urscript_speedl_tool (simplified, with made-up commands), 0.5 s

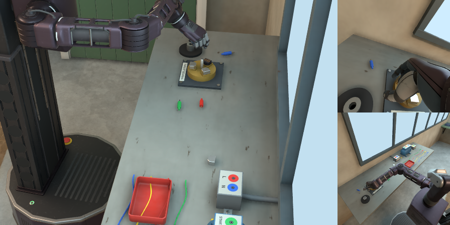R 104 1068 1617, 15 95 26, 87 0 -49, 21, tips 13 15 104, 13 63 106, 6 36 62, -9 34 56, -18 32 50. Base. Camera 1148, 0 65 76, 100 1 0

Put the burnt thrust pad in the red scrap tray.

speedl(in_tool([-0.022, 0.069, -0.044, -0.02, -0.60, 0.22]), a=5)
rq_move(188)
set_thumb([0.000, 0.000, 0.000])
set_index([0.000, 0.000, 0.000])
set_middle([0.000, 0.000, 0.000])
set_ring([0.000, 0.000, 0.000])
set_little([0.000, 0.000, 0.000])
set_base([0.000, 0.000, 0.000])
